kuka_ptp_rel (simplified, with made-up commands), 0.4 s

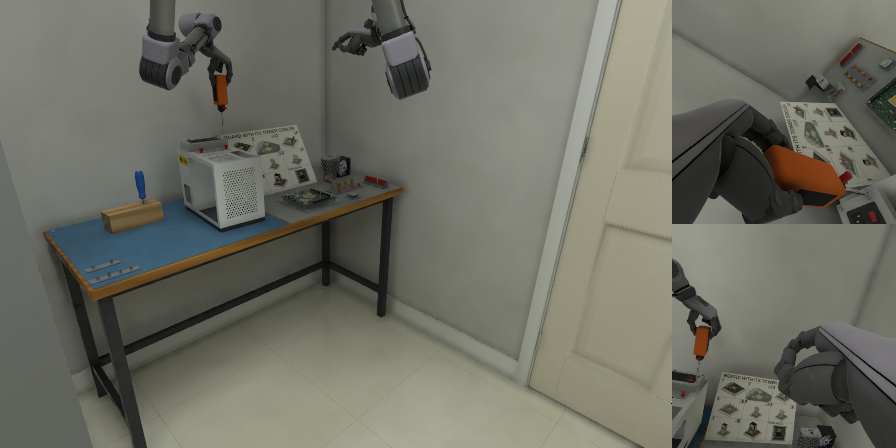R joints -7 21 136 62 -65 -6, 418 -141 1331, 13 60 -79, 75 46 47, 0, tips 33 78 95, 26 110 121, 5 40 64, -11 38 58, -27 36 55. L joints 7 19 114 24 -77 -28, 518 336 1243, 18 21 -96, -85 53 -5, 35, tips 11 -19 124, 22 -69 126, 5 -70 125, -12 -43 55, -28 -40 51. Torso joints 802. Base. Camera -1040 -328 1353, 91 13 -38, 14 -99 1

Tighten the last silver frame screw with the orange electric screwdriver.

R: PTP_REL {A1 0.01, A2 -0.05, A3 -0.01, A4 -0.02, A5 -0.03, A6 -0.02}
L: PTP_REL {A1 0.09, A2 -0.24, A3 -1.70, A4 -0.37, A5 0.92, A6 -1.01}
L: GRIP(20.3)
